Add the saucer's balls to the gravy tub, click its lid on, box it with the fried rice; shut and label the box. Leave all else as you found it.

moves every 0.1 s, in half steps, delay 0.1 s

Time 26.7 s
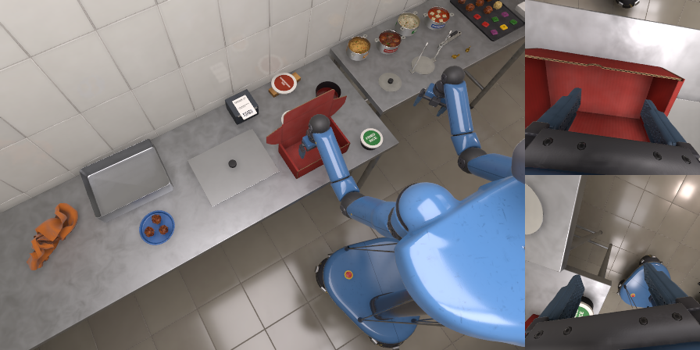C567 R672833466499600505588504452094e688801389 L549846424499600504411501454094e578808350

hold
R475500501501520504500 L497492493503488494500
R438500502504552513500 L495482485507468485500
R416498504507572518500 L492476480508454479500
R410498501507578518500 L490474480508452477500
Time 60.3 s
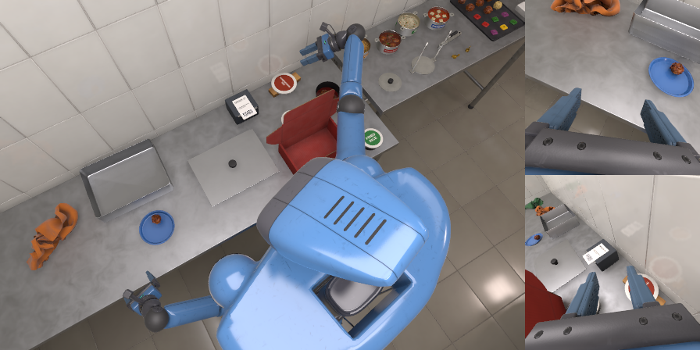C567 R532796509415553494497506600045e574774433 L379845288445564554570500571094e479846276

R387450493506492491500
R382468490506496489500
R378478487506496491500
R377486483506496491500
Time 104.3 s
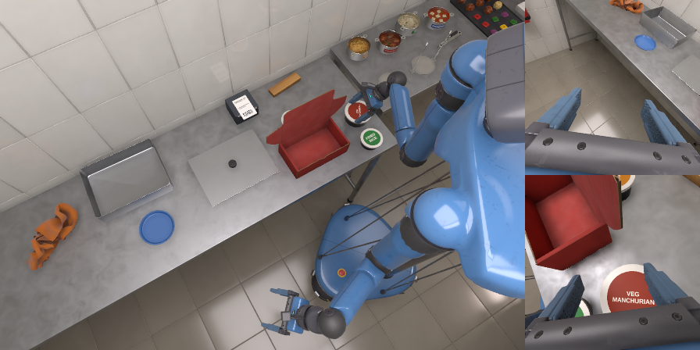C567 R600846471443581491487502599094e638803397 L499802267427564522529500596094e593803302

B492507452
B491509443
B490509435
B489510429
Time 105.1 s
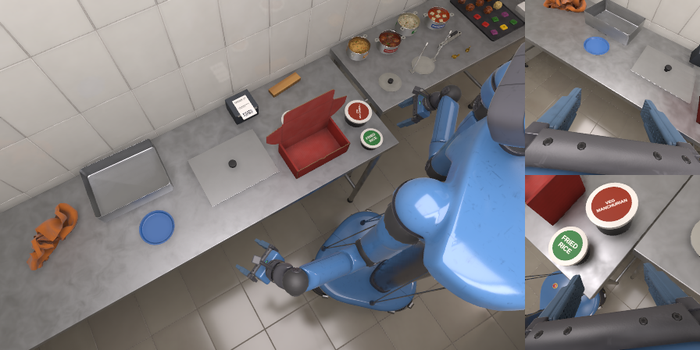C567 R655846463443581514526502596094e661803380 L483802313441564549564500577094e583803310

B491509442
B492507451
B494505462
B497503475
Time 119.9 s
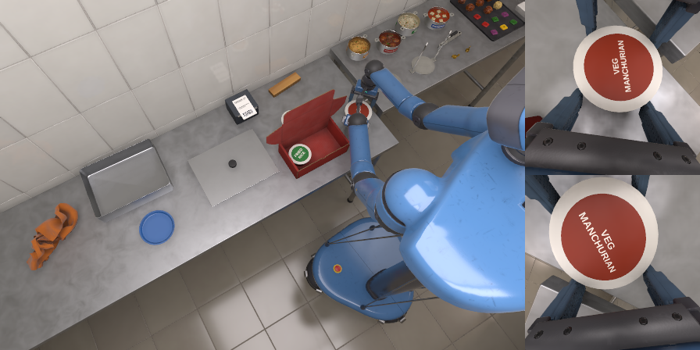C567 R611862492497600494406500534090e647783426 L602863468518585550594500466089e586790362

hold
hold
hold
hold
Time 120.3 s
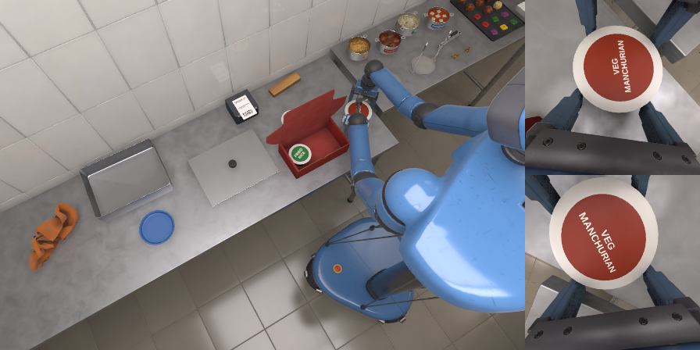C567 R611862492498600494406500534090e646783426 L602863468518585549594500466089e586790362

hold
hold
R502484490500502500500 L502480498500502500500
R505464485500506500500 L503460494500506500500
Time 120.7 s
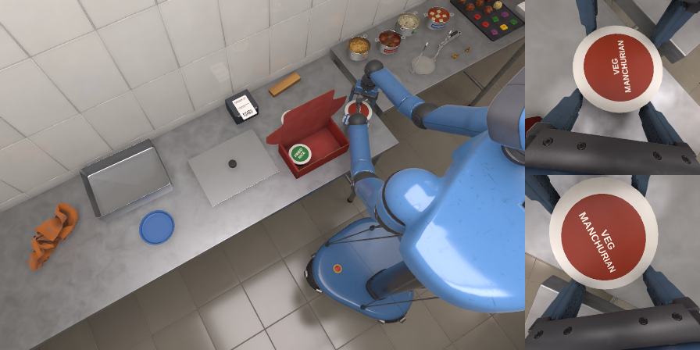C567 R611860492498600494406500534089e647784425 L602862467518585549594500465089e586790362

R511452474500518500500 L500446490502518500500
R515446466500528500500 L495442485502528500500
R515444462500532500500 L493440482500532500500
R513444462498534500500 L491440484500534498500
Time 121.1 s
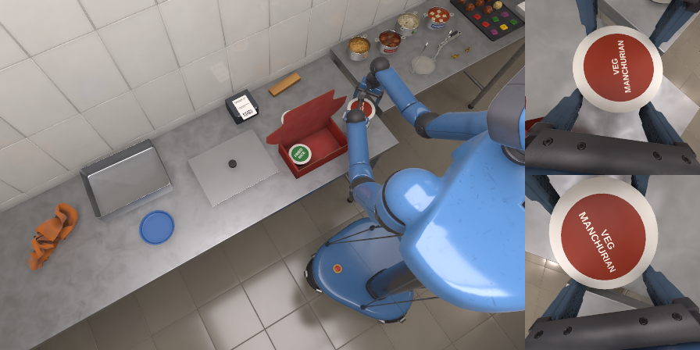C567 R614849486496600495414500551089e651790418 L601850464526585545586500449089e583792358

R508450459498534500500 L487446483500534498500
R498456457500532500500 L481452482500534500500
R482462448500532500500 L466458473500532500500
R465466436498532500500 L452462462500532498500
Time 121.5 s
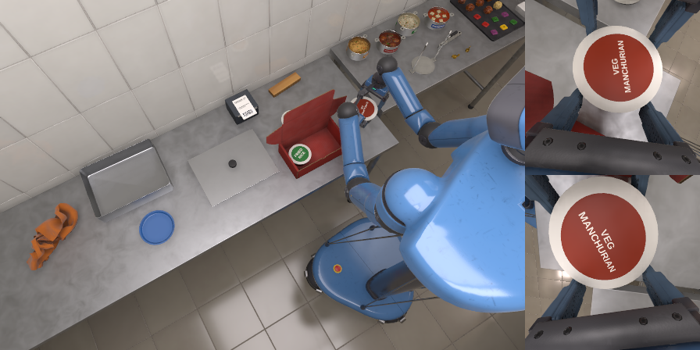C567 R614839477495600496430500571088e653794410 L596840459537585537571500429089e579793357

R450476431498528500500 L439474456500530498500
R438486431500526502500 L431484456502526500500
R433494434500520502500 L427492455500522500500
R430496442498514502500 L427494457500516498500
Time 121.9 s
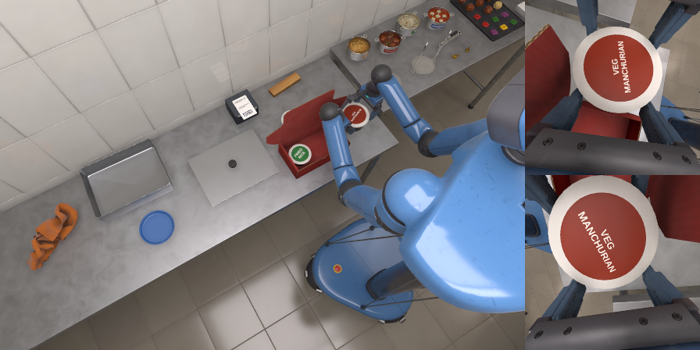C567 R602836463494600497445499584088e652797403 L581836449544585529555500416089e573793355

R425498447498510500500 L428498460500510498500
R437498459 L441500468
R468498478 L472498485
R489498492
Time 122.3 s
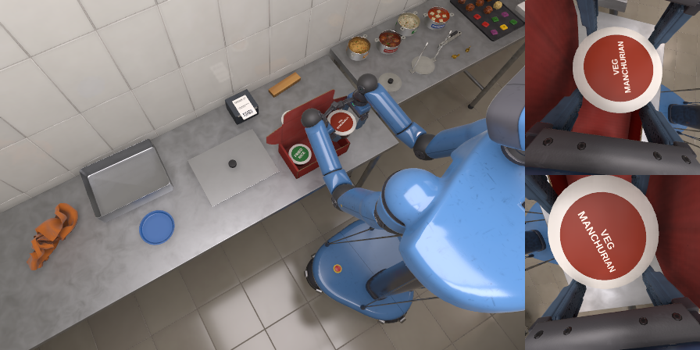C567 R591836456495600497449500586088e647796401 L568836442546585527551499414089e569794352

hold
R502500500500500500500 L502498500500500500500
hold
hold
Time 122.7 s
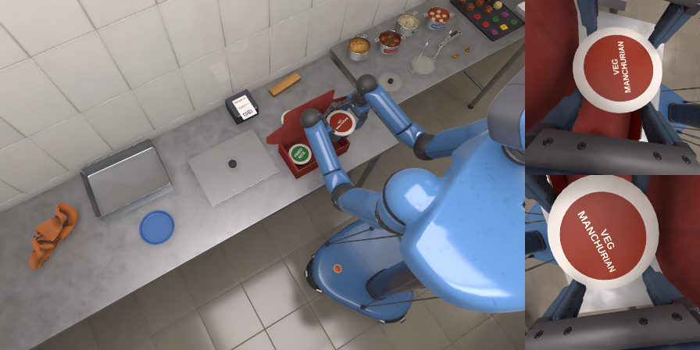C567 R591836456495600497449500586088e647796401 L568836442546585526551499414089e569794352

R498498498 L500500498
hold
R502498500
R517498509500498502500 L522498512
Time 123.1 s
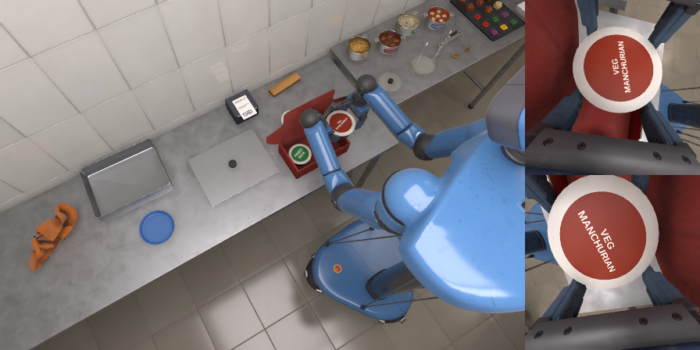C567 R591836456495600497449500586088e647796401 L568836442546585526551499414089e569794352

R537498521499498504500 L546498525502498500500
R511498504 L522496512
R462500476 L471496482
R427500455500502500500 L436498463502502498500
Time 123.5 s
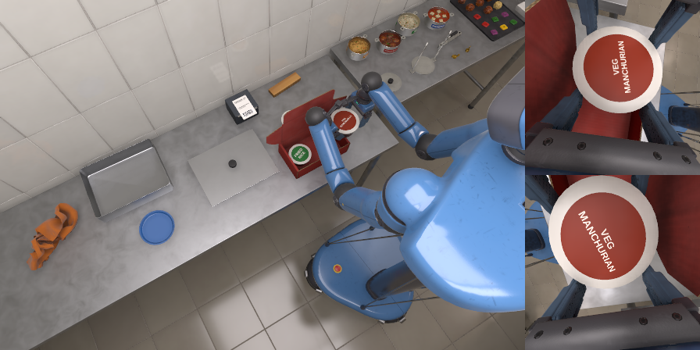C567 R592836457494600497449500586088e648796401 L570836443545585527552500414089e569794352

R416500449 L425500457500504498500
R422498452500502500500 L428500462
R432498461498502502500 L439500468500502500500
R458500474 L465498481
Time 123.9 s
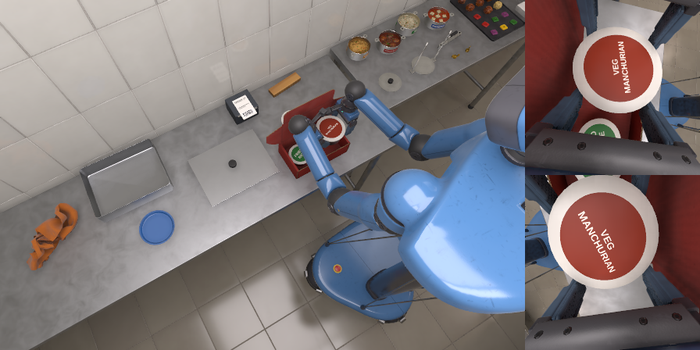C567 R576836447495600497450500587088e641794400 L554836434546585526550500413089e564795349

R484498489 L491498494
hold
R497498495500500502500
hold
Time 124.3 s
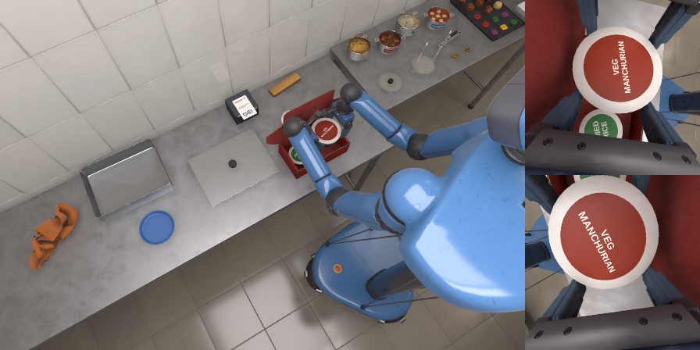C567 R575836446494600496451500587088e640794400 L553836434545585526549500413089e564795349

L502498502502500498500
R492512498 L501512504
R491532502 L500532508
R493544503 L500542508
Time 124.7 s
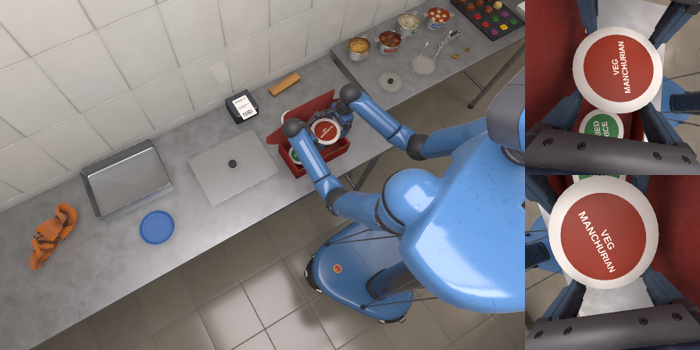C567 R574839447494600497451500587088e640794400 L552840434546585526549500413089e563794349

R496546501 L503544507
R496546497 L504544503
R497546495 L504544501
R497544495 L504544501
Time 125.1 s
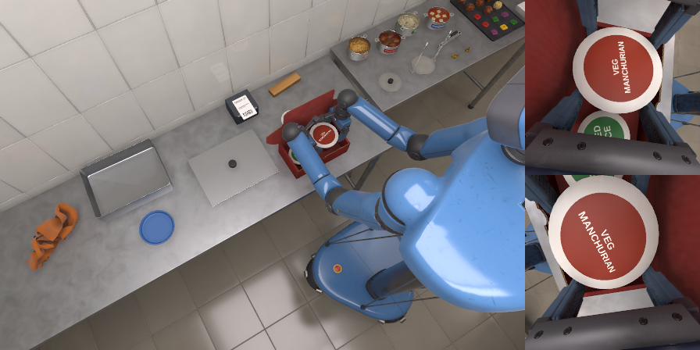C567 R574849447494600496451500587088e640794400 L552850435546585526549500413089e563794349

R497544495 L504544501
R496540497 L504538503
R496532497 L504532503
R496526497 L504524503
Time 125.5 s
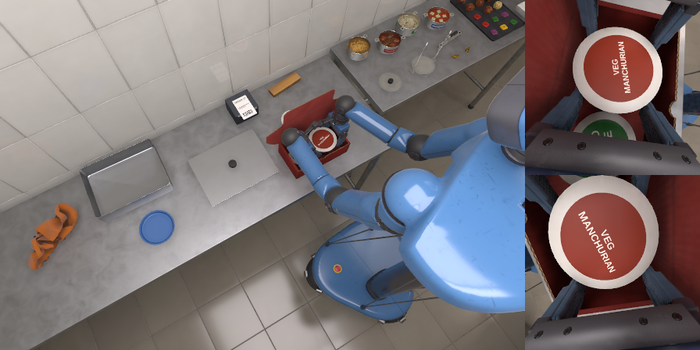C567 R574858447494600496451500587088e640794400 L552859435546585526549500413089e563793350

R497522495 L504520501
R497514495 L502512500
R498504498500500502503 L500504500500500500503
R500500500 L496500499
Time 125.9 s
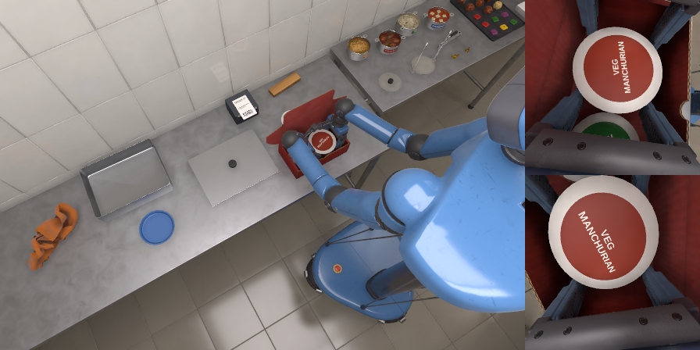C567 R574861447494600496451500587088e640794400 L551862434546585526549500413089e562793351

R502500500500500500505 L496498497500500500505
R504500501 L494498497
R504500501 L495500495
L494500497
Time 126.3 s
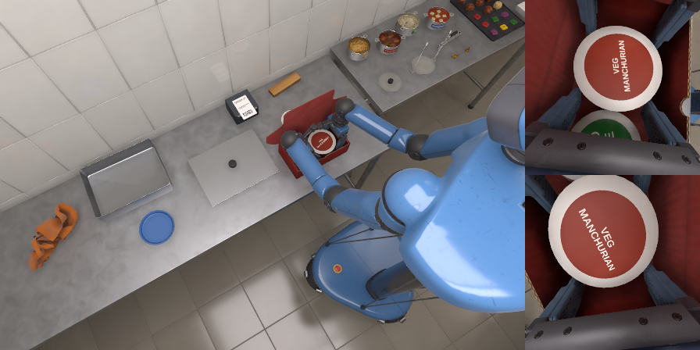C567 R574861447494600496451500587093e640794400 L550862434546585526549500413094e562793351

hold
hold
hold
hold
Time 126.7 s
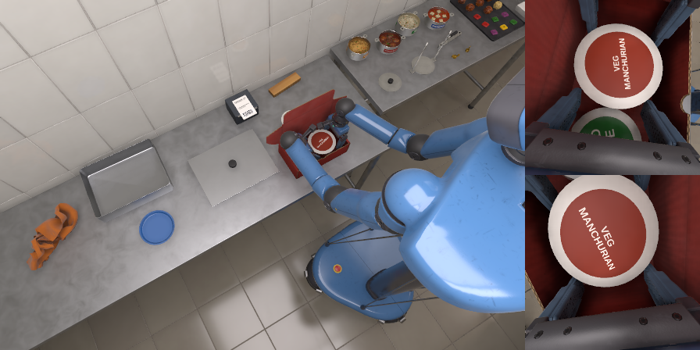C567 R574861447494600496451500587093e640794400 L550862434546585526549500413094e562793351

hold
R500498500 L502498498
hold
L500500498
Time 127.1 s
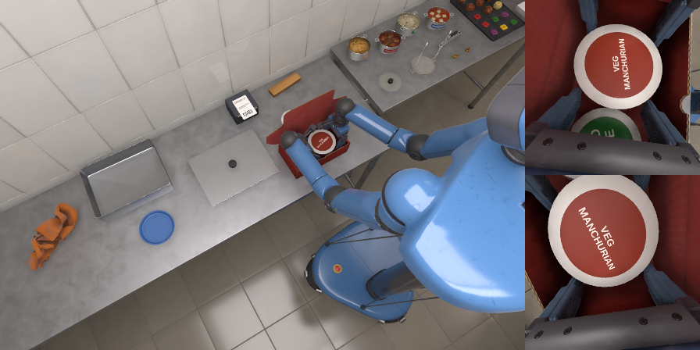C567 R574861447494600496451500587093e640794400 L550862434546585526549500413094e562793351

hold
hold
R500480498 L500482500
R502460498 L500464498
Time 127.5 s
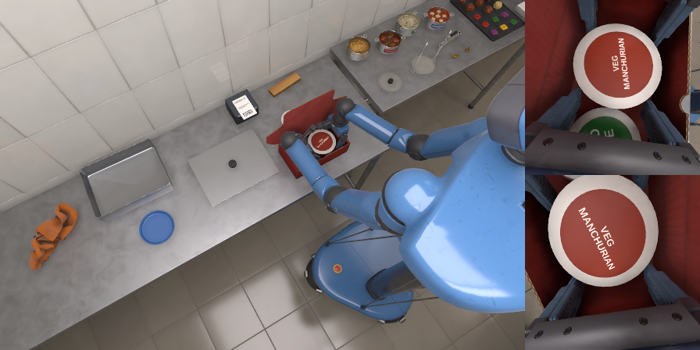C567 R574860447494600496451500587093e641794400 L550860434546585526549500413094e562793350

R502450498 L500454498
R502444500 L502452498
R502432500 L502442500
R509428506504496501486 L502434498500500498497
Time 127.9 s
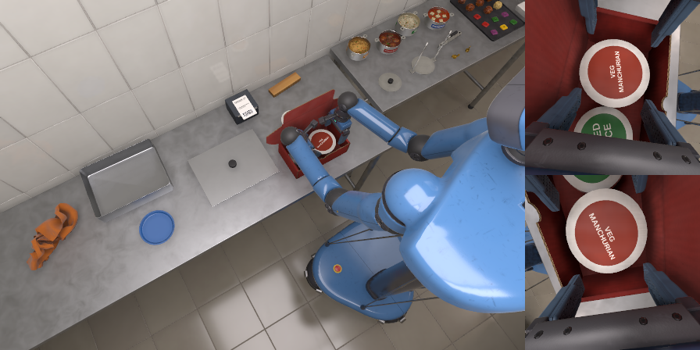C567 R575847447493600496451500587093e641794400 L550849433546585526550500413094e563794349

R537436521521476508500 L514426489503500496500
R566446537537456517470 L529424477503500494491
R582446548549444522500 L545422466506500491500
R583444557551440522465 L557422458506498489492
